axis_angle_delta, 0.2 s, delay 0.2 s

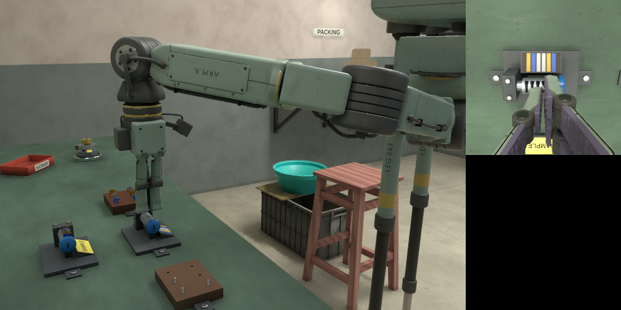R 752 -305 894, 0 0 -100, 32 95 0, 2. Camera 1151 274 1158, -71 -66 -25, -68 73 0

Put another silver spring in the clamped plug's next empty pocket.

position: 0.0 0.1 -0.3; rotation: -0.99 0.11 0.07 0.1; gripper: 0.0
